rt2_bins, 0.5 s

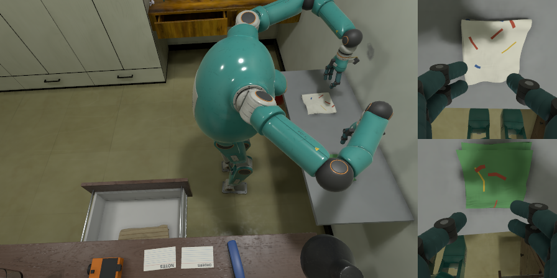R 406 -290 982, -1 0 -100, -1 -100 0, 46, tips 0 -32 146, 12 33 147, -12 31 147. L 443 85 983, 0 -2 -100, 2 -100 2, 42, tips 0 30 145, 12 -29 147, -12 -29 147. Base. Camera -110 -768 1840, -4 53 -85, 100 0 -5

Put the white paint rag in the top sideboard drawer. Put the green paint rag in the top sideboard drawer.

0 135 103 102 128 129 124 205 128 136 126 128 120 126 128 123 126 125 143 102 128 128 130 194 128 124 128 128 132 128 128 132 128 128 128 128
